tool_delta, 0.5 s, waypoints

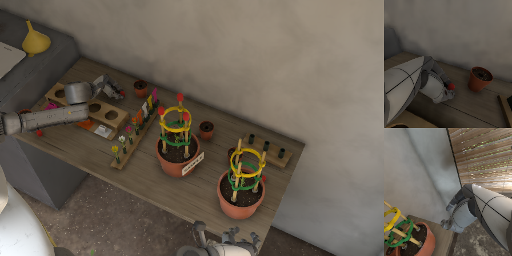R 141 1047 439, 26 61 75, 94 3 -34, 16, tips 15 28 134, 16 73 136, 7 47 80, -11 44 71. L -288 1264 1128, 64 77 10, 15 0 -99, 7, tips 16 -33 134, 17 -64 136, 7 -47 80, -11 -43 71. Base. Camera 2041, 0 80 60, 100 0 0

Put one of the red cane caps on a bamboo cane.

R501500500500500500499t500500500i500500500m500500500r500500500 L524506478500500500493t500490497i502509496m500500496r500500495 B500500500
